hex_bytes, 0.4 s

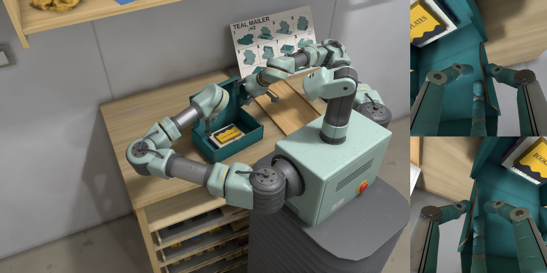R 97 899 1191, -46 77 44, -81 -16 -56, 21, tips 0 -22 147, 15 9 146, -15 9 147. L -67 900 1079, -24 78 58, -82 16 -55, 22, tips 0 21 147, 16 -9 147, -16 -9 147. Base. Camera 1061, -4 68 73, 100 5 0

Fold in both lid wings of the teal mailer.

8866646EA6509D990F7348006487E093C8B78016C88B180188C9996E59B09D66F078D8009BC7E192F7547FF6D674E7FE800800800
